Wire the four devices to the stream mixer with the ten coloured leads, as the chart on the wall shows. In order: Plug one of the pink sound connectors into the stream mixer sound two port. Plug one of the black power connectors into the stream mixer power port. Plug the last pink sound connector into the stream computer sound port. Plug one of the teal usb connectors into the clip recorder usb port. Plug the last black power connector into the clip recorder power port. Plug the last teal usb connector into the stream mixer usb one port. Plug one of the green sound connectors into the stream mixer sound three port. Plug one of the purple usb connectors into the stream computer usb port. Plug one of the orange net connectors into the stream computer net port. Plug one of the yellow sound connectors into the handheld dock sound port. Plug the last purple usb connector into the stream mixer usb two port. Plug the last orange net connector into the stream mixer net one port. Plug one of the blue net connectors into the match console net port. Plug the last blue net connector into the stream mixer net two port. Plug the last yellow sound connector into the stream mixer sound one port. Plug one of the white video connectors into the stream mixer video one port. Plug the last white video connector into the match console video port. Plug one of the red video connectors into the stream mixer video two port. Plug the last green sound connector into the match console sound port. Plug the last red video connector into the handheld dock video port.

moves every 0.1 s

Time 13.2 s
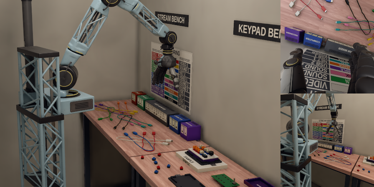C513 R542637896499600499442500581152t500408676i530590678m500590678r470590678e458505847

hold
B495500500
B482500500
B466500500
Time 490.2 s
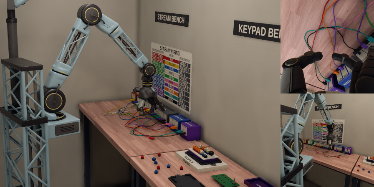C513 R512681873500600501564500576026t500474658i530624657m500524661r470625657e432532848

R509502443499515500500
R508511446500513500500
R507521451500511500500
R506530462499507500500
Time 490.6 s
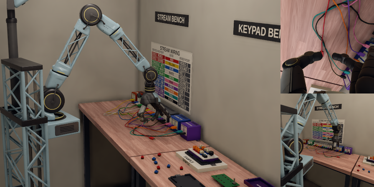C513 R515685851500600501578500563026t500474658i530624657m500524660r470625657e435532842

R504533474499504500500
R502529486
R501520492
R500509497
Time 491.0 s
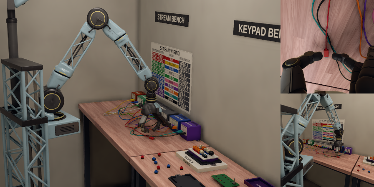C513 R516697843499600500580500560026t500474658i530624657m500524660r470625657e444537841

R500503499
hold
hold
hold
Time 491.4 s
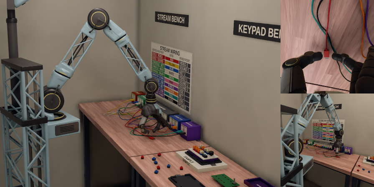C513 R516697843500600500580500560026t500474658i530624657m500524660r470625657e444537841

R500500500499500498500
R499502500497500496500
R499503501495499494500
R498505501494498492500
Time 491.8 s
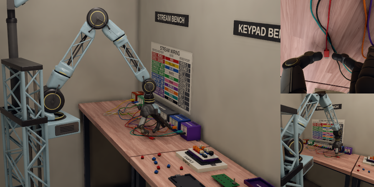C513 R516698843506600496580498561026t500474658i530624657m500524660r470625657e443537844

R498506501493498490500
R498507501493498490500
R498507501493499491500
R499507500494499492500
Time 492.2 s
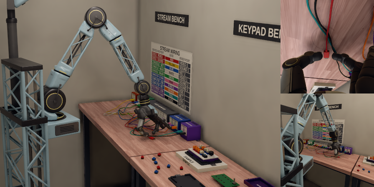C513 R516701843519597487578493562026t500474658i530625657m500524660r470625657e439537853

R499509500496499495500
R500510500t500504500m500498500
R500509500t500507500m500494500
hold
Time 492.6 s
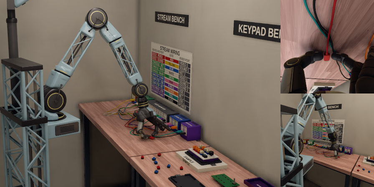C513 R516704843522596485577492563019t500478658i530625657m500521661r470625657e440539859

Rm500494500
Rt500503500m500494500
Rt500501498i500499501m500493496r500499501
Rt500509494i500495505m500483490r500495504
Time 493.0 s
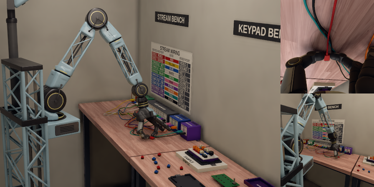C513 R516704843522596485577492563014t500480658i530624657m500517660r470624657e440539859

Rt500516490i500493506m500474483r500493506
R500499500t500517490i500492507m500473482r500493506
R500492500i500491507m500474483r500492506
R499485500i500492506m500473483r500492506
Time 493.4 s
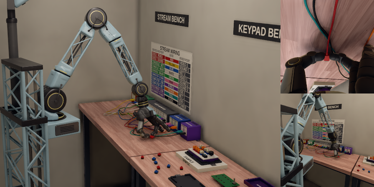C513 R516702843522596485577492563012t500481657i530614666m500516659r470615665e439538859

R499477500i500493505r500492506
R500471500500499500500r500492505
R498462501500497500500i500497502r500492505
R493458502500492500500
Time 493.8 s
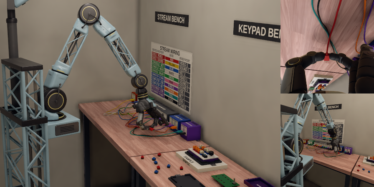C513 R515689843523596485575492566012t500481658i530609670m500516660r470606671e430532854

R483463505500480500500i500497502r500494503
R474473508499469500500
R471484509499467500500r500495502
R475491510500470500500t500517490r500495502
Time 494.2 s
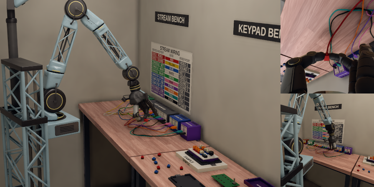C513 R505679847527596495543493590012t500481658i530606671m500516660r470599674e414524841

R482496507500478500500r500495502
R488498504500485500500
R494499503500492501500
hold
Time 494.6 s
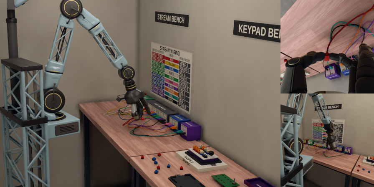C513 R501678849527596500525493597012t500481658i530606671m500516660r470596676e409522836

hold
R500500500
hold
R499500500499501498500
R498499503497501497500
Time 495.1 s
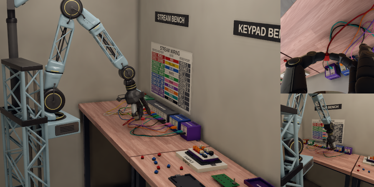C513 R501678848528596500525493596012t500481658i530606671m500516660r470595676e409522836

R491493517496499497500
R484486531496498497500e479496501
R478480541498497498500
R476477545499496499500
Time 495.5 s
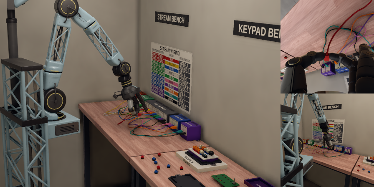C513 R496673859532595496523497597012t500481658i530606671m500516660r470595676e401521837

R476477548500495500500
R475477549500495501500
R475477548500495501500
R476477548501495501500
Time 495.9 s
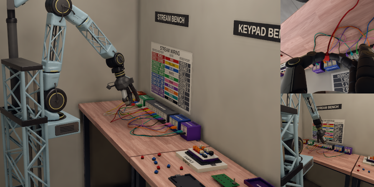C513 R486664879532595497516498599012t500481658i530606671m500516660r470595676e392519834

R475477549501495501500
R475477548500496501500
R476477548500496501500
R476478548501495501500
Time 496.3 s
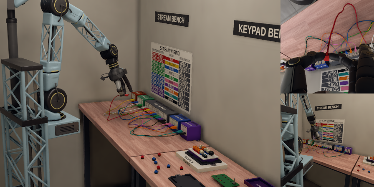C513 R476654899532595499510498599012t500481658i530606671m500516660r470595676e388519834

R476480549501495500500
R476482550500495500500
R477486552500495501500
R478489553501496501500
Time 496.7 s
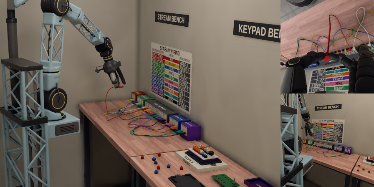C513 R466646920532595501503498600012t500481658i530606671m500516660r470595676e389519838

R479491553501496500500
R479494554501496500500
R480496555500496500500
R481497555500496500500
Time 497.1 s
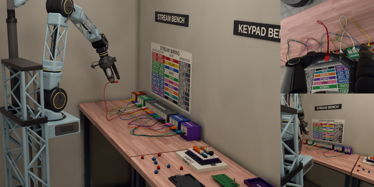C513 R458643942532595503498498600012t500481658i530606671m500516660r470595676e393521848

R481497555501495500500
R481497554501496501500
R480497554501496501500
R480497555501496500500
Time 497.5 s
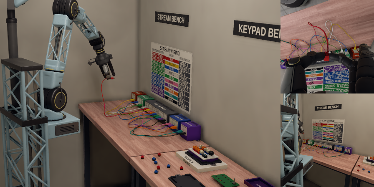C513 R450642965531595505493497600012t500481658i530606671m500516660r470595676e398525862

R480497554501496500500
R480497554501496500500
R481498555500495500500
R482498555500495500500
